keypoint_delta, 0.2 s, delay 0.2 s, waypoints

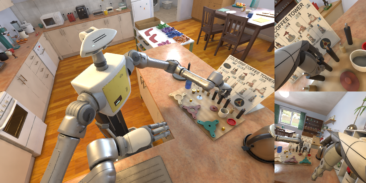R -1 511 258, 44 77 46, 85 -52 5, 104, tips 9 -10 133, 25 112 135, 7 113 135, -11 113 131. L 571 831 675, 0 100 0, -99 0 -12, 11, tips 16 -37 133, 26 -66 135, 5 -63 134, -11 -44 66. Base. Camera 927, -9 71 70, 99 13 0

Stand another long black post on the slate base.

R500500500499499501499500500t500500500i500500500r500500500 L498458504512499501489499498t501476490i497516494m502512495r500499495 B500500499
